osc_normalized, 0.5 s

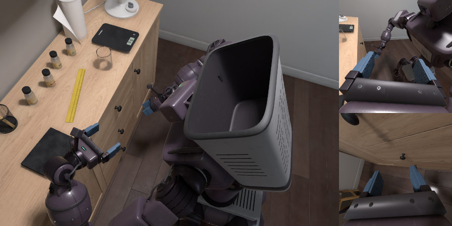R 520 -297 613, 66 54 -52, 33 -83 -44, 65. L 510 142 1060, -40 -90 -17, -91 41 0, 94. Camera 265 480 1835, 8 -55 -83, -95 -29 10

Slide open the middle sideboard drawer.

[0.207, 0.414, -0.558, -0.145, 0.136, -0.319, -0.38, 0.000, 0.001, 0.000, 0.000, 0.000, 0.000, -1.00]
